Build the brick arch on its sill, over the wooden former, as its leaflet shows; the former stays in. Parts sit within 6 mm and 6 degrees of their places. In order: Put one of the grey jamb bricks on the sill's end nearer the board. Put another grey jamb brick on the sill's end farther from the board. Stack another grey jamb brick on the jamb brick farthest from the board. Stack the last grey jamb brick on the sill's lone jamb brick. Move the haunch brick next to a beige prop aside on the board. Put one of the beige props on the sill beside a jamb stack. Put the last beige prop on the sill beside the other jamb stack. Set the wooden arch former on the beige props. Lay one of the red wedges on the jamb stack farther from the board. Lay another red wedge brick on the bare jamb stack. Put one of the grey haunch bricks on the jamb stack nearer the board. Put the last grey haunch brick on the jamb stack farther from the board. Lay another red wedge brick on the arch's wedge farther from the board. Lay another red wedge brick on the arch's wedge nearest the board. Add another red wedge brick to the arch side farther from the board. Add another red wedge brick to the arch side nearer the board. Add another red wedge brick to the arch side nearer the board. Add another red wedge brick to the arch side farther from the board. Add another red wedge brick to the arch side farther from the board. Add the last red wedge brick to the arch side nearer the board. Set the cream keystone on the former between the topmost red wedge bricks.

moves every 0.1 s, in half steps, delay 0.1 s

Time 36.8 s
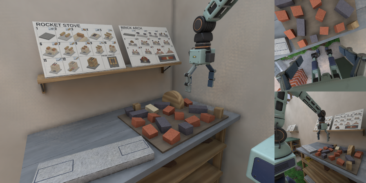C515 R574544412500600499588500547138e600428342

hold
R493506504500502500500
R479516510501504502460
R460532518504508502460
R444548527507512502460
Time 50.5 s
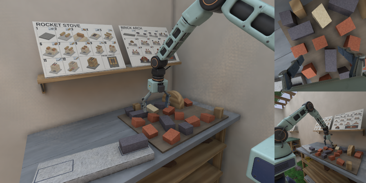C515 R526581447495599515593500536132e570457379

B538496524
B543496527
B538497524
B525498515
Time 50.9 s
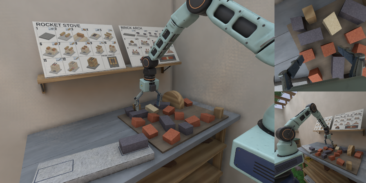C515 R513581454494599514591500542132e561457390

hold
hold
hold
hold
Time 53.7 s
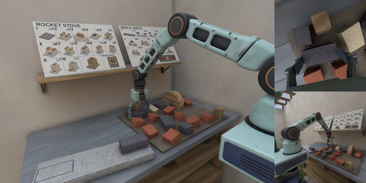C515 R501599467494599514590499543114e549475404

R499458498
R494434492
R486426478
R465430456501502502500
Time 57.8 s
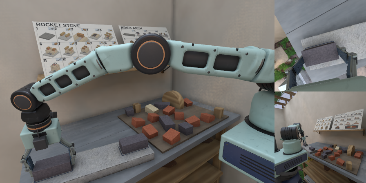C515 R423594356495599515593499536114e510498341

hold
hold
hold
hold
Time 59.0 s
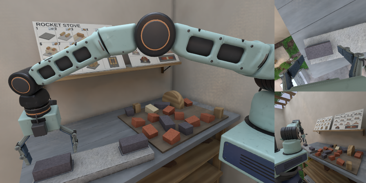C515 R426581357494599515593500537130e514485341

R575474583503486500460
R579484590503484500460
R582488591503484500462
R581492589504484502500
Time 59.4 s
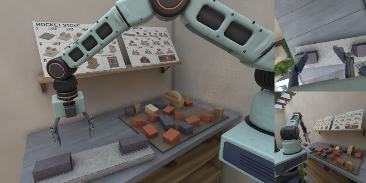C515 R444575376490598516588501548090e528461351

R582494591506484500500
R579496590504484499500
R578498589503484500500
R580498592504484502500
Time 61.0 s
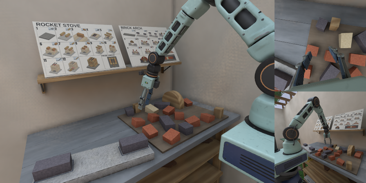C515 R512574454474595517552499586073e577448396

R576508596503482503500
R577508597503482503500
R574510594501484502500
R569512594500486500500
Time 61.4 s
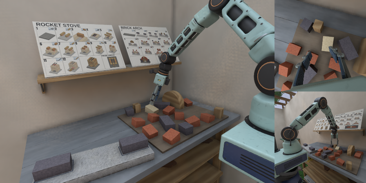C515 R529576474470594514540499592073e592457408

R566514594500486500500
R552514580500488500500
R537514563499492498500
R522514544500494497500
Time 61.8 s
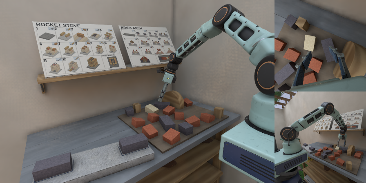C515 R544579495469595509529500596073e602474420

R509512529500496497500
R504510517
R502508512500500500500
hold
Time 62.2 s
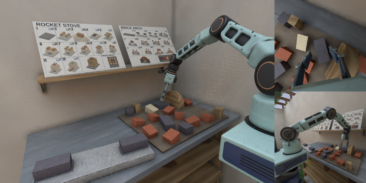C515 R546582501470595508526500597073e601479422

hold
hold
R494520502
R488540505499498498500
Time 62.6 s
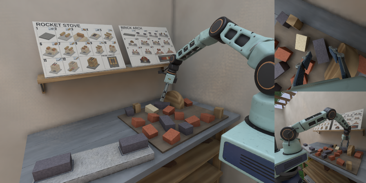C515 R546582502470595508526501597073e601479423

R487550503
R491546502
R496534501
R497522503
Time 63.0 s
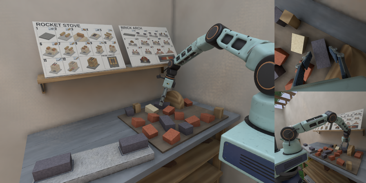C515 R544592502470595507525501597073e598486425

R498510501
hold
hold
R500498500500500500473
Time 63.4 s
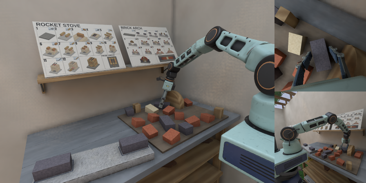C515 R544595502470595507525501597073e598488426

hold
hold
hold
hold
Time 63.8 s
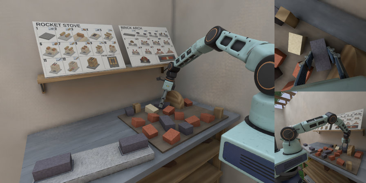C515 R544595502470595507525501597056e598488426

hold
hold
hold
R502482499
R504462499
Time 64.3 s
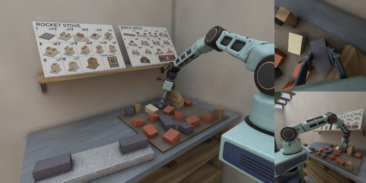C515 R544595503470595507525501597055e598488426

R504440499507500502500
R501428492512500505500
R489424478518496509500
R475430461521492509500
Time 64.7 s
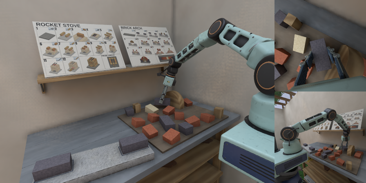C515 R544582501467594513525495597055e602474420

R456440438516490507500
R441450421511490504500
R434460412506490500500
R431468409503488500500
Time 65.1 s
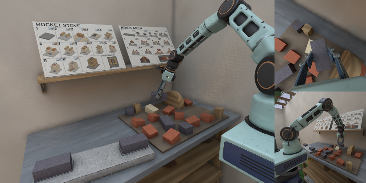C515 R535571489462590522520485597055e603461412

R430474408502488499500
R430478408500488497500
R430482408499488498500
R430484408499488498500
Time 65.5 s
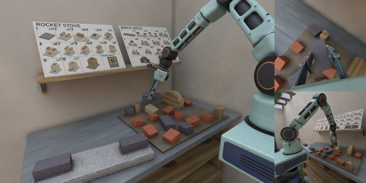C515 R519565469461590520511483598055e595450402

R430486408497490497500
R427488404497490497500
R428490406497488497500
R428490406499488498500
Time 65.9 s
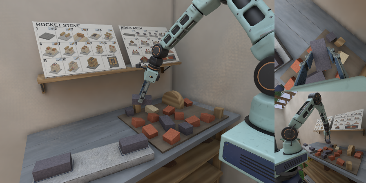C515 R503563449462591516503484599055e585445394

R427490404497488497500
R428490406497488497500
R427492407496488498500
R430494408496490498500
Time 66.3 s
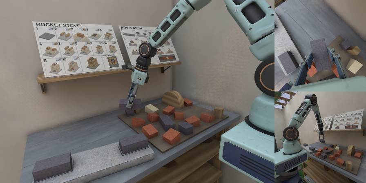C515 R487561428463592511494485599055e575443387

R428494406496490498500
R427494404496488498500
R428496406496488498500
R428496406496488498500
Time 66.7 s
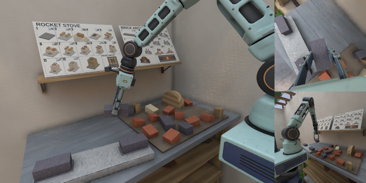C515 R471561408464593505485489598055e564444382

R428496406496490498500
R427496404496490498500
R430498408496490498500
R428500406496490498500
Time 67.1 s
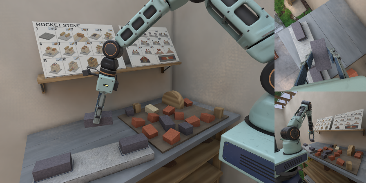C515 R453561385467594499476493597055e549449376

R428502406494490500500
R428504406494490500500
R431506409496490498500
R435508414497492500500
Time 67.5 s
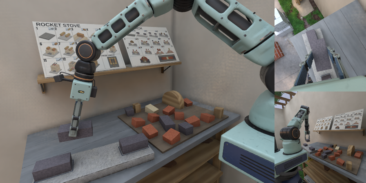C515 R437562364470595493469497595055e536458370

R446510427496494501500
R460510447496496501500
R473508465
R483510477498498501500
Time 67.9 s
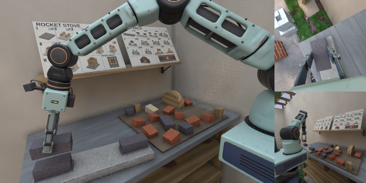C515 R427565351471595490465499594055e529465365

R491508489
R495504494
R497500497
hold
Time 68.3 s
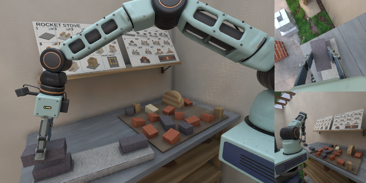C515 R424567347471595489464500593055e526468364

hold
hold
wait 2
R503496500
hold
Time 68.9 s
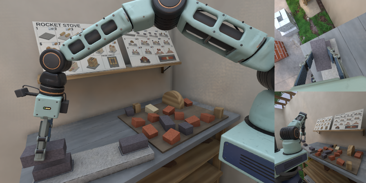C515 R424568347470595489464500593055e526468364

hold
hold
R498502513
R494512526500498497500
R491524536
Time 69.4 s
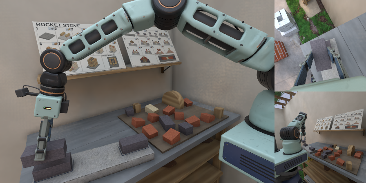C515 R423568348470595489464500593055e526468364

R489530533
R492530522
R498526510
R501518502
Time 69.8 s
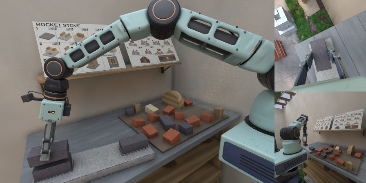C515 R421575355472595488463500593055e523475367

R503512500
R500506500
R500502500
hold
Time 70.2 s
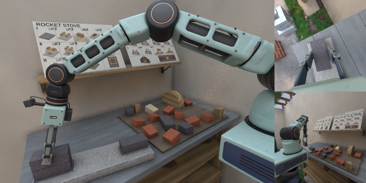C515 R421579355472595489463500593055e522476367

R500500500500500500516
hold
hold
hold
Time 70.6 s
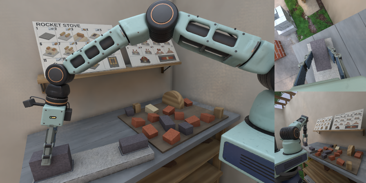C515 R421579355472595489463500593067e522477367

hold
hold
hold
R511484504
R521466509e521470516
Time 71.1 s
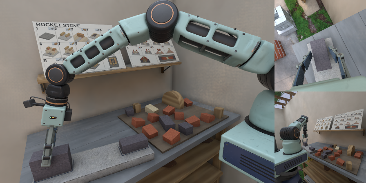C515 R422578355472595489463500593071e523475368

R529452512
R538452517499502498500
R557458530500510497500
R575468549502520493500
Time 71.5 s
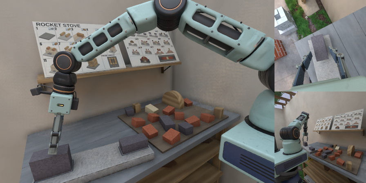C515 R429569358472595489465500594071e529468370

R587480560501530492500
R594490565501536489500
R598498569501542489500
R598502569500544487500
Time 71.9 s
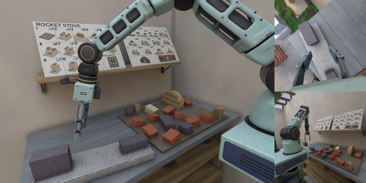C515 R449564372475597497488500599071e541454371

R597506568498546486500
R598510569498546486500
R597512568497546484500
R596512570497548484500
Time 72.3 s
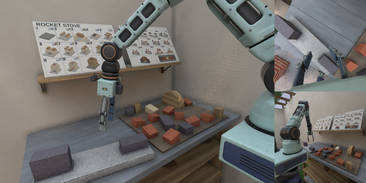C515 R471566387484599503523501597071e551445370

R596514570496550485500
R596514570494550487500
R598516569492550488500
R597518568492548488500
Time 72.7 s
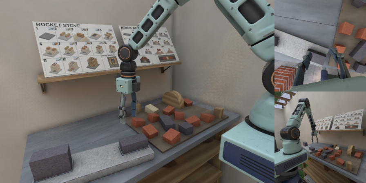C515 R492569402495600502558501581071e557442372

R594518567491548489500
R595522569489548491500
R594522567491546492500
R595524569491546492500
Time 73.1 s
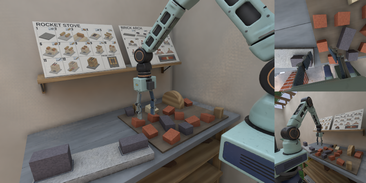C515 R516574419503600494586501551071e563443381

R591528567490544495500
R587530565490540495500
R572530551492532496500
R552528537496522498500
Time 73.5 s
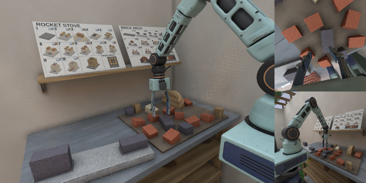C515 R533579431503599487597500525071e567446389

R535522526499514498500
R521518516499508498500
R509514508
R504510505
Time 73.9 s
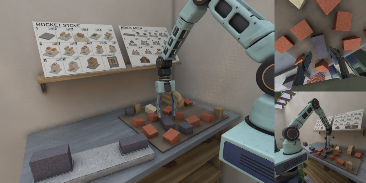C515 R540585436502599484599500516071e569450395

R503506503
hold
hold
hold
R499514496500502500500
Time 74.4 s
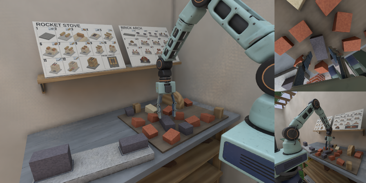C515 R540585436503599484599500516071e569451395

R499530493
R500536494
R499532498
R500524500
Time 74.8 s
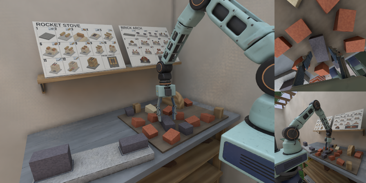C515 R540590435502599484599500515071e568453397

R500516500
R500508500
hold
hold
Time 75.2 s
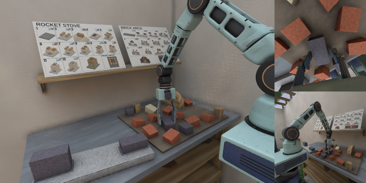C515 R540594435502599484599500515071e567455399

R500500500502500499475
hold
R500500500500500500500
hold
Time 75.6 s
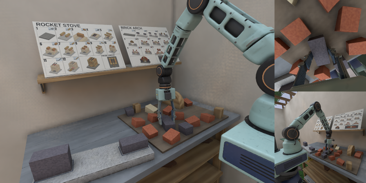C515 R540594435503599485599499515057e566455399

hold
hold
hold
hold
R500480500
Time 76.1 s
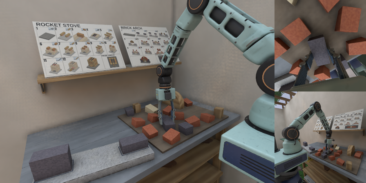C515 R540594435503599485599499515055e566455399

R499458498
R494438492500504500500
R483428480500512500500
R465426459500528500500
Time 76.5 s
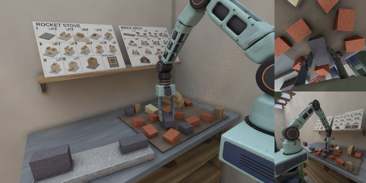C515 R539585434502599485599500512055e569449392

R447430437497542500500
R437446425497552500500
R433460423500558500500
R431472422500560500500
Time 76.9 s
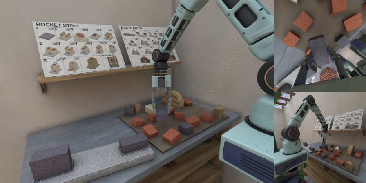C515 R529573422498599484599499484055e568442382

R433478423498560501500
R432484426498560501500
R433488423498560501500
R433494423498560501500
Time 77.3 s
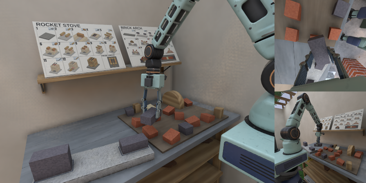C515 R514568406492599487581499441055e565437370

R434500425498558501500
R442504434501548502500
R452508446501540502500
R468510462498528501500
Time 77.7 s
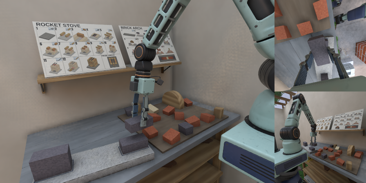C515 R498569388486599493547500412055e559437358

R479510478498516501500
R490508488
R495506494500502500500
R497502497500502500500
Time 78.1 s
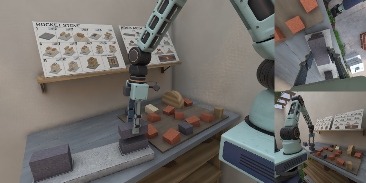C515 R494572384486599494537500407055e556438357

hold
hold
hold
R500512500
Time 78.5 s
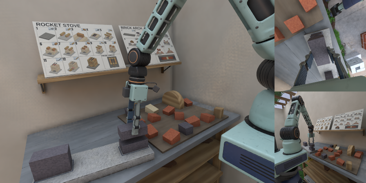C515 R494572384486599494536500407055e556438357

R500526500
R500526500
R501516502
R501510502
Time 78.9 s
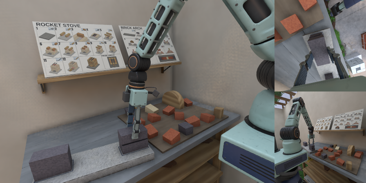C515 R494578384486599494536500407055e553440358

R500506500
R500502500
R500504500500500500516
hold
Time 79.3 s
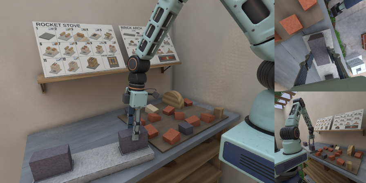C515 R494579384487599494536499407056e551441359

hold
hold
hold
hold
R510482505
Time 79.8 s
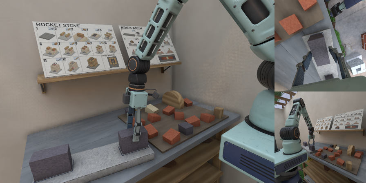C515 R494579384486599494536499407071e551441359

R521464509
R527452511
R528450518502498499500
R522458539503488495500
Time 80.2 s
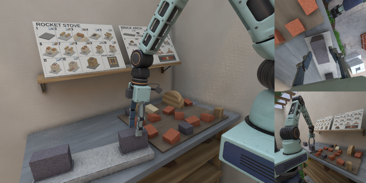C515 R498573385486599494536500407071e557437357

R512470563505476490489
R501486588508462485500
R494498602514450483500
R488504607517446483500
